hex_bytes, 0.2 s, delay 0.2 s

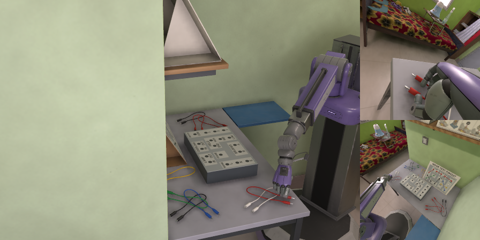R 459 1115 1402, 11 99 0, -37 4 -93, 5, tips 18 30 104, 18 65 105, 6 36 87, -8 31 78, -18 32 71. Base. Camera 1928, 0 47 88, 100 0 0

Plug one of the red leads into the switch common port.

7FE80280E800800800F0A800800800800800800800800800800800800800800800800800800
